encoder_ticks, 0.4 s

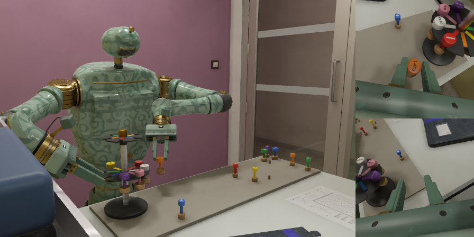R joints 81 49 -52 59 -92 93 -96, 657 -316 192, 27 76 -60, 94 -34 0, 36. L joints 93 26 -93 127 60 -85 -84, 480 -26 144, 57 -44 -70, -61 -79 0, 26. Torso joints 222. Base. Camera 1327 -560 458, -80 58 -18, 59 81 -1
2966,2607,1461,2723,997,3111,955,36,3110,2343,992,3498,2734,1078,1093,26,222,0,0,2048

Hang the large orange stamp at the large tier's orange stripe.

2966,2607,1461,2723,997,3111,955,36,3130,2166,995,3451,2775,1015,1156,25,222,0,0,2048
